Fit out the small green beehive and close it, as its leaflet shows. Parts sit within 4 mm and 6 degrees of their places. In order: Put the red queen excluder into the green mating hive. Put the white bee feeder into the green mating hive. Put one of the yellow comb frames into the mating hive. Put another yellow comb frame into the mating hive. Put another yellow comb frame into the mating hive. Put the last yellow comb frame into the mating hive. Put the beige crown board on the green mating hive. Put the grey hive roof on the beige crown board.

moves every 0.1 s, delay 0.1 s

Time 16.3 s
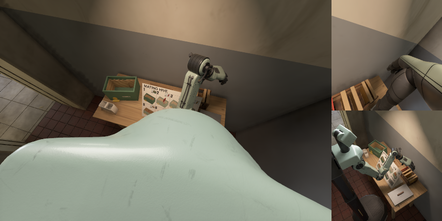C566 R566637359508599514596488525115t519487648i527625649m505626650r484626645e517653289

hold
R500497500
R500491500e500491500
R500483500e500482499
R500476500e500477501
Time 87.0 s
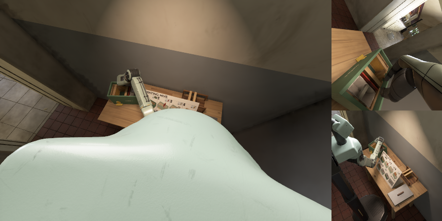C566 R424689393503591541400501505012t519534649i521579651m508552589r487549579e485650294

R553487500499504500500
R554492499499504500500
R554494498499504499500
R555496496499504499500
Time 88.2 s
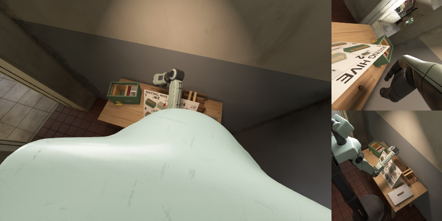C566 R495684386508592539402500519012t519534649i521579651m508552589r487549579e509657282

R555503489500503500500
R554503488499503499500
R553504487499502499500
R553504487499502499500
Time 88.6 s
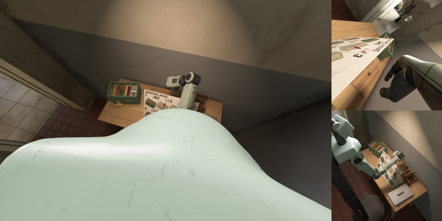C566 R519685380509592539403500522012t519534649i521579651m508552589r487549579e515657280

R553505487499503499500
R553506487
R553509486499502500500
R552511486499502500500
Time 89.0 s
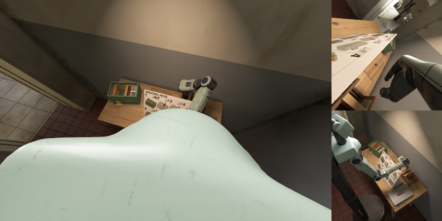C566 R543688374510592538403500525012t519534649i521579651m508552589r487549579e523656280

R548515488499502499500
R542519491500502499500
R530523496
R518523501
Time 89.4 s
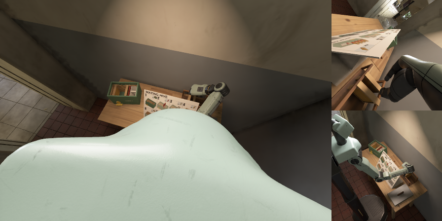C566 R561696370510592538404499527012t519534649i521579651m508552589r487549579e530654280

R508519503
R502514503
R500508502
R500504501
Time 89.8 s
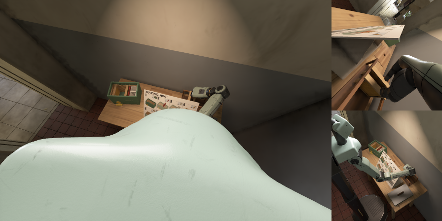C566 R563703371511592537404500528012t519534649i521579651m508552589r487549579e532653281

hold
R501501501
hold
R500500500
